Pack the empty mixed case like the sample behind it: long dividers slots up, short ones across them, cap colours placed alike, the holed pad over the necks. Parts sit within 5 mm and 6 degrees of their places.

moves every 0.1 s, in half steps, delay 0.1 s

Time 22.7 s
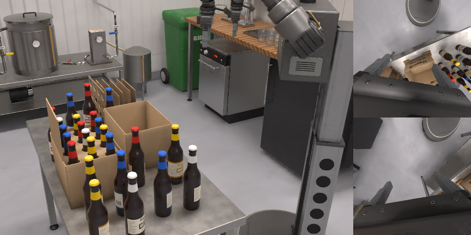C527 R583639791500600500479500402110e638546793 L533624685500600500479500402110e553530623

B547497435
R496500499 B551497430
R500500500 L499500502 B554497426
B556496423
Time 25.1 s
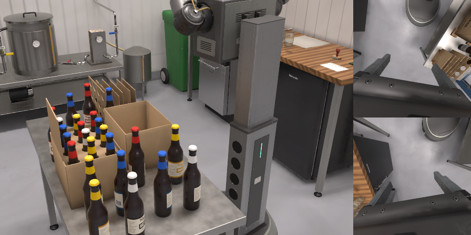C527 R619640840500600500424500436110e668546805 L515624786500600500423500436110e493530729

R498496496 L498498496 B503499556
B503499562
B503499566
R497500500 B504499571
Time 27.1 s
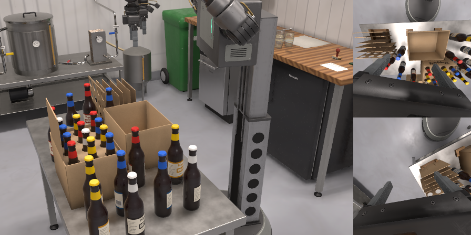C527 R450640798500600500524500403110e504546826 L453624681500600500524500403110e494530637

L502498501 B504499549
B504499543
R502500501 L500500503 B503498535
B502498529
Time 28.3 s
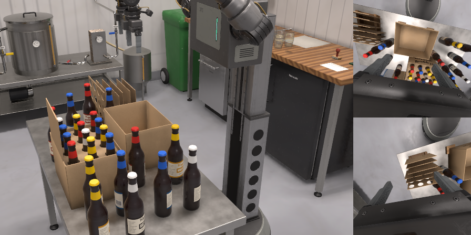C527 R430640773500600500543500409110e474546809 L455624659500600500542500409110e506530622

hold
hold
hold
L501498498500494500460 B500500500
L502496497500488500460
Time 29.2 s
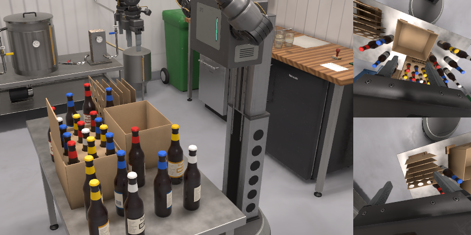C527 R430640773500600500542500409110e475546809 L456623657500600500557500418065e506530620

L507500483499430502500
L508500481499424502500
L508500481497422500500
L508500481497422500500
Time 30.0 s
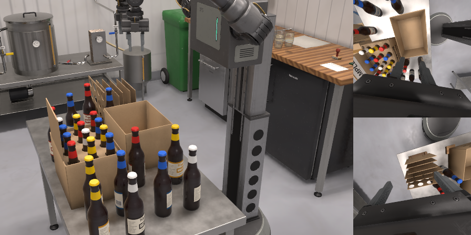C527 R430640773500600500542500409110e474546809 L459623650501600497599500514039e503535610

L510500483497422500500
L510500483498420499500
L510500483500420497500e497510480
L509500484498422496500e505496489
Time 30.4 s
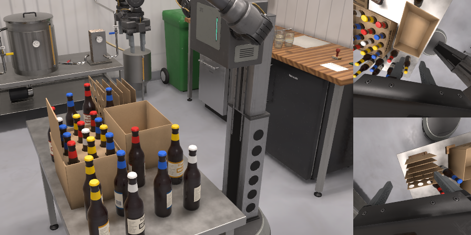C527 R430640773500600500542500409110e474546809 L461623646503600496574500567039e502538605

L509498484497422498500e506498485
L509498484498422499500e502506477
L510500483500422497500e508500476
L510500483500422497500e507502473
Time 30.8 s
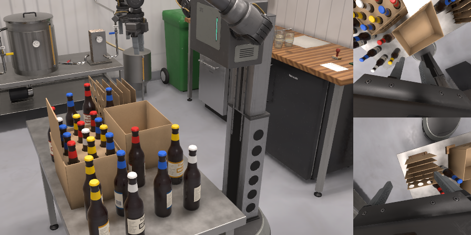C527 R430640773500600500542500409110e474546809 L463623643507600498525500597039e502538601

L509500484500420497500e502512467
L509500484501420498500e503514462
L507500483501422498500e512502467
L507502483501422498500e512504467
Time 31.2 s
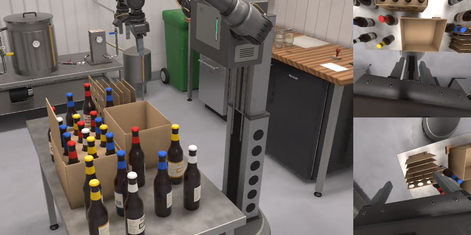C527 R430640773500600500542500409110e474546809 L464623640508600503466500594039e503540595

L508506486501420498500e505516462
L508518486501420498500e500530456
L507550483502422497500e491550451
L506584482502422497500e485570449
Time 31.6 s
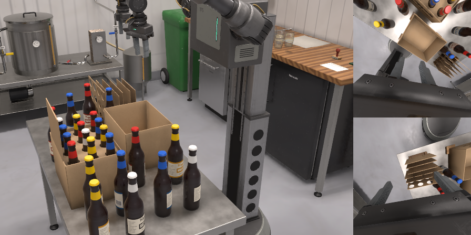C527 R430640773500600500542500409110e474546809 L466625637506599508420500559039e505543586

L505602484503422500500e482582453
L505606484502422501500e483584458
L506608485502424501500e484586464
L507610487503432500500e486588472
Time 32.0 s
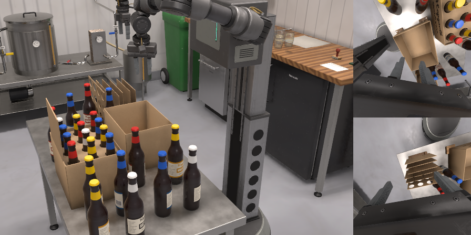C527 R430640773500600500542500409110e475546809 L467645633500599512400500505039e502560576

L505610489503444500500e488586479
L503610490502456501500
L501610491499468502500
L501604496500480500500e491592499
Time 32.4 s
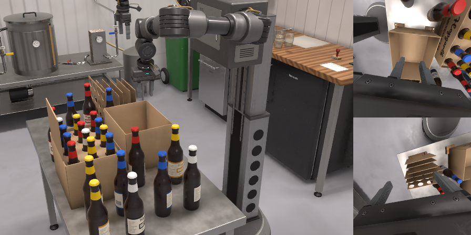C527 R430640773500600500542500409110e475546809 L468669630495599513407500463039e499579571

L501578498500492500500
L501554498
L502530501
L502514501
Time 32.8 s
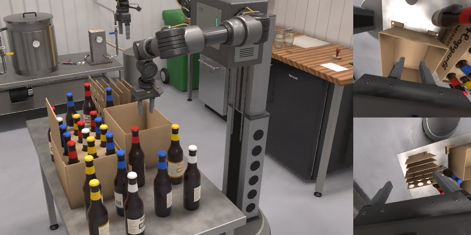C527 R430640773500600500542500409110e474546809 L468687629494599512411500454039e497594572

hold
hold
hold
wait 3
R498500499499500502500
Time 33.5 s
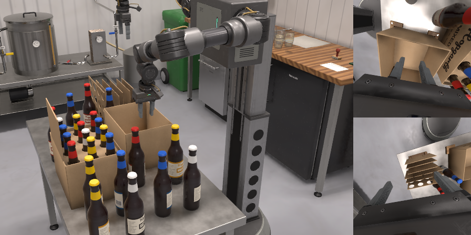C527 R430640773500600500542500409110e474546809 L468689630494599512411500454039e497595572

R497500500498500503500
R494500501494502505500
R492502501493502507500
R490502500491502509500
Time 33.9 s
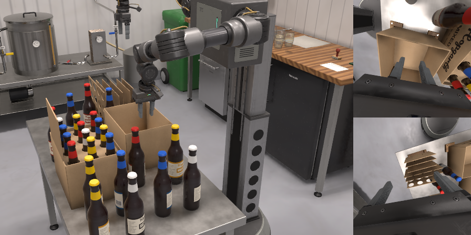C527 R429640773497600497542498409110e476548811 L468689630494599512411500454039e497595572

R488502499491502509500
R485502497490502510500
R483502493488502513500
R480504490485500514500
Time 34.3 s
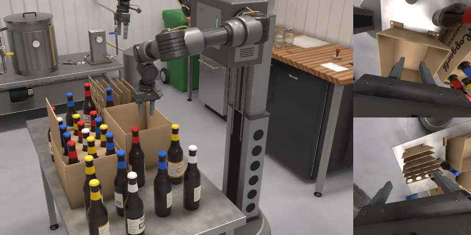C527 R426640772490599490541495409110e479552816 L468689630494599512411500454039e497595572

R478504489484500515500
R475504484483500517500
R472502474483500517500
R467502467482500519500e508558523
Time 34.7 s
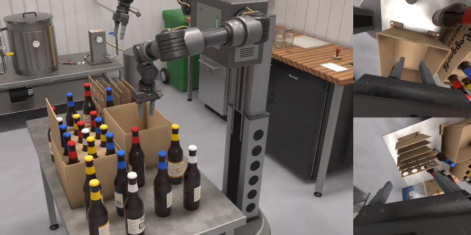C527 R421641769478595477542488410110e483561822 L468689630494599512411500454039e497595572

R464500461480498520500e503566520
R461496455480496520500e497566515
R460490446480496520500e489564509 L500500500
R457484437479494522500e482566504
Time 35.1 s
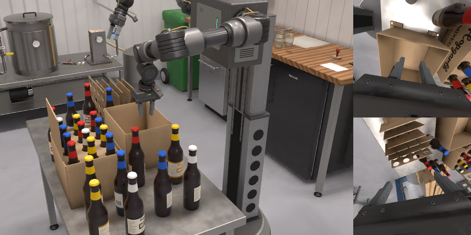C527 R413641760466587464546481413110e483574826 L468689630494599512411500454039e497595572

R454478427480492525500e475562497
R454470420480492525500e465556490
R458466415482490524500
R460460409485486524500
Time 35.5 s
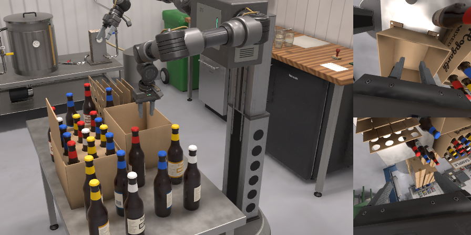C527 R403635744454573449554477419110e478588825 L468689630494599512411500454039e497596572

R467464409489484522500
R473472411495480521500e444530465
R483490421504472518500e450500466
R493512431515466513500e448494460
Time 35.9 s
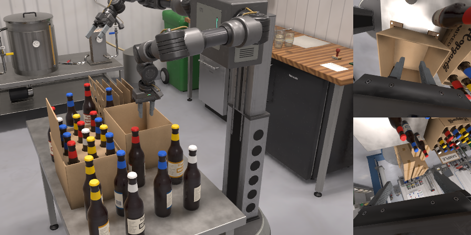C527 R397629725452562438568482429110e466598818 L468689630494599512411500454039e497595572

R505538445525460510500e449494458
R511558461531454508500e453486459 Le498500499
R514562478535454506500e457478461
R516560492536454504500e461472462
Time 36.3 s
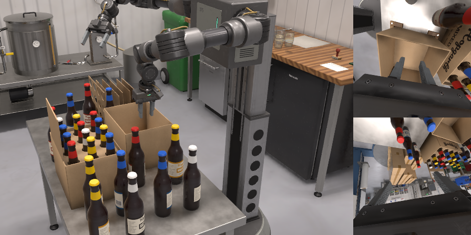C527 R398638714467571438588500453110e456596809 L468689630494599512411500454039e497595572

R516554505536454504500e464468461 Le498498499
R514546515535454503500e470464463
R511536523535458503500e473458463
R507528532535460503500e475454462
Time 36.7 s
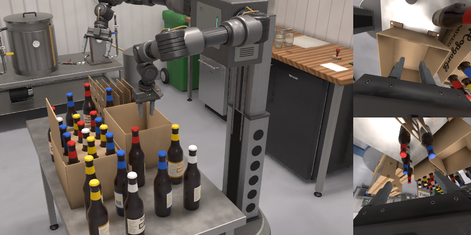C527 R401649716484585450599511487110e448589801 L468689630494599512411500454039e497595572

R502518541532464501500e482456470
R500510547529468501500e487454471
R497502552529470501500e490452473
R495494555527472500500e495448476
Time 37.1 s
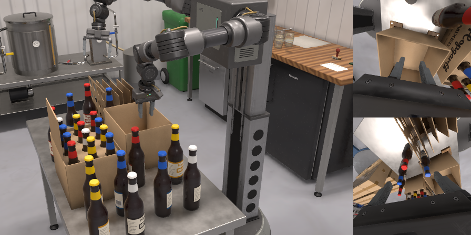C527 R401653725493595468598512516110e444580795 L468689630494599512411500454039e497595572

R495490555524476500500e498450479
R495486555523480499500e501452481
R495482555521484498500e503458485
R495480551518486498500e504466488
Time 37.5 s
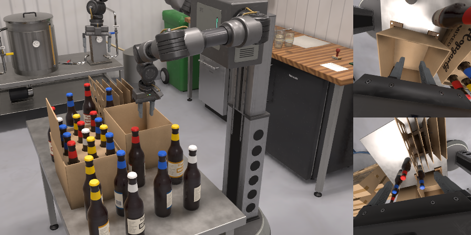C527 R399650737498599485593508535110e444569790 L468689630494599512411500454039e497595572

R494478545516488499500e505466489
R496478544513490499500e507468490
R497480538511492498500e506472492
R498484530508494499500e505480494
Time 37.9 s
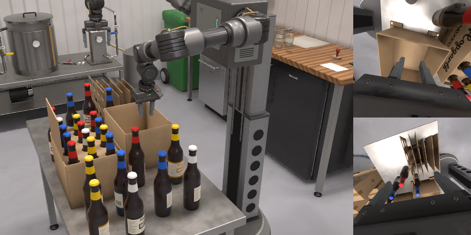C527 R398646747499600495590503543110e445562788 L468689630494599512411500454039e497595572

R499488522507496500500e504484495
R498492516506498499500
R499494509503498500500
R500498503
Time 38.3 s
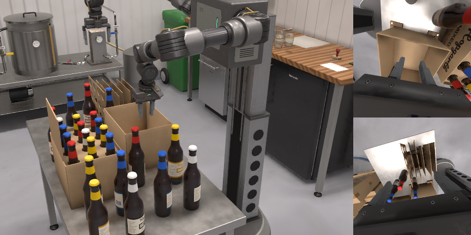C527 R398643752500600500589500546110e446558787 L468689630494599512411500454039e497595572

hold
hold
R501500498500500500460
R501502498500500500460
R500510500500500500460
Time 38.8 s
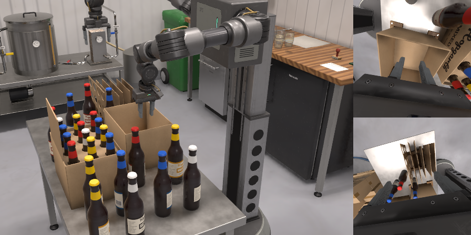C527 R398643752500600500589500546110e446558787 L468689630494599512411500454039e497595572

R500540500
R500572500e484548505
R500594500e480568508
R500604500e481574506
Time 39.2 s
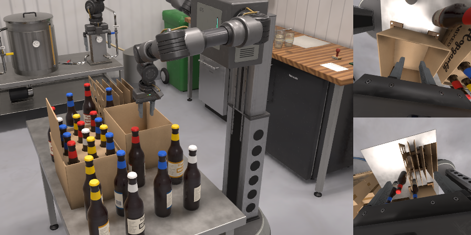C527 R398654751500600500589500546110e444563787 L468689630494599512411500454039e497595572

R500606500500500500460e484576505
R500604500500500503460e484578501
R500602500500502503460e486572495
R503598500500502500460
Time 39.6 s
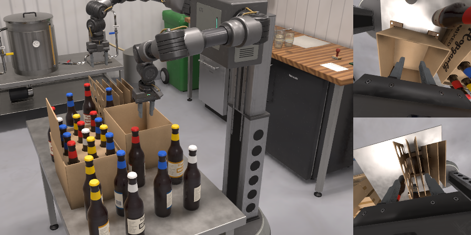C527 R398677752500600500589500546058e440580788 L468689630494599512411500454039e497595572

R500574500500500500471
R498548499
R501526498
R503512500499500502500
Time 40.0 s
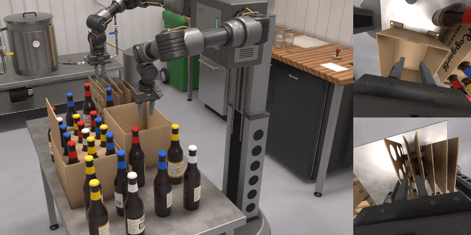C527 R398692752500600501589499546022e438590785 L468689630494599512411500454039e497595572

hold
R500500500
hold
hold
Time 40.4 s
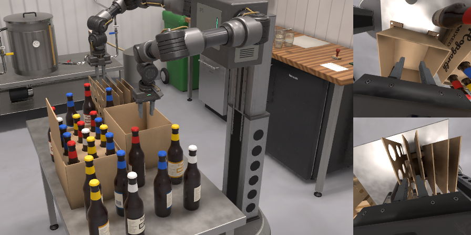C527 R398693751500600500589500546022e438591785 L468689630494599512411500454039e497595572

R500516500 L501512498
R502536501 L501526498
R500560500 L501546498502498501500
R498576499 L500562500
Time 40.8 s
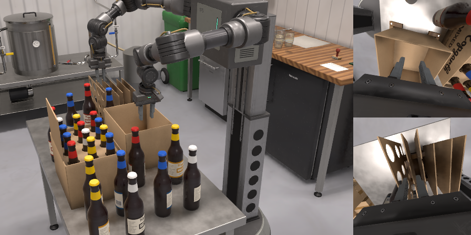C527 R398698752500600500589500546022e437593785 L468693629494599512411500454039e497598572

R501568498 L501568498
R501546498500498500478 L501564498e500540510
R501524498 L500546500
R502510501500500500500 L503528500
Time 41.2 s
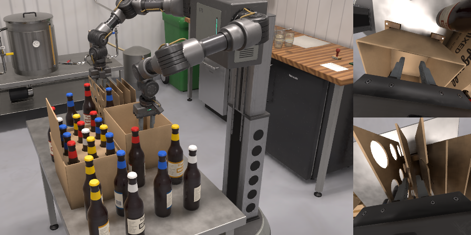C527 R398711751500600500588500547021e436601780 L468707629494599513411500454039e498608573

L503516500
L500510500
hold
hold
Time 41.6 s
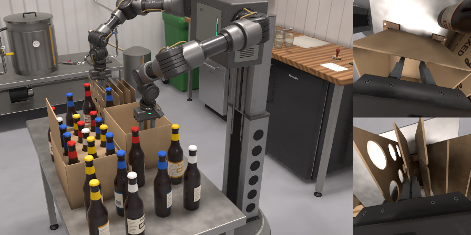C527 R398712751500600500589500546002e435602780 L468710629493599513411500454039e498611574

hold
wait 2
R500496500
R500476500e507496515
R500452500e509482521
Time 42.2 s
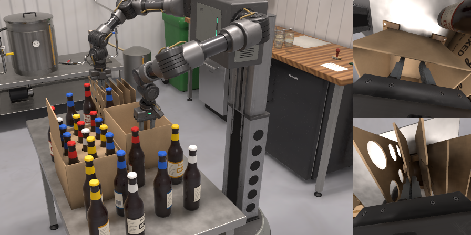C527 R398712751500600500589500546002e435602780 L468710629493599513411500454039e498611574

R500422500e510458524
R501398498e510442524
R503388500e513440527 L503500500
R503388500e514442522
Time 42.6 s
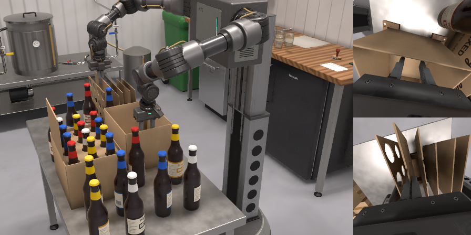C527 R398696751500600500589500546002e438594785 L468710630493599513411500454039e498611574

R501390498e512438514
R500390500
R501386498
R505388494e513432499
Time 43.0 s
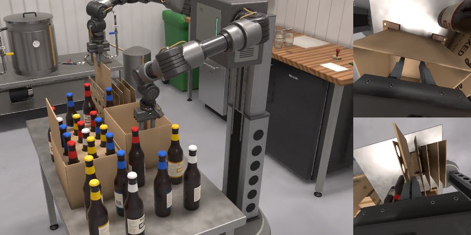C527 R398672751500600500589500546002e441581789 L468710629493599513411500454039e498611574

R511390481500504500500e511422488
R519396464500508500500e511418478
R528414444501510498500e508426469
R537434425501514498500e503438462
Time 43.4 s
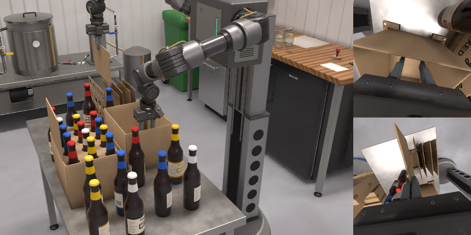C527 R400648748499600500590501544002e444566788 L468710630493599513411500454039e498611574

R544464411501516498500e493460458
R550488403498516499500e485476452
R553500400498514499500
R551500399498514499500
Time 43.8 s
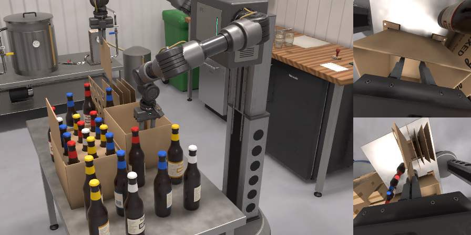C527 R409639730500600501594500533002e443556779 L468710629493599513411500454039e498611574

R551500399498514499500
R552502397498512499500e482488425
R553502400498510499500e486486421
R553500400500510500500
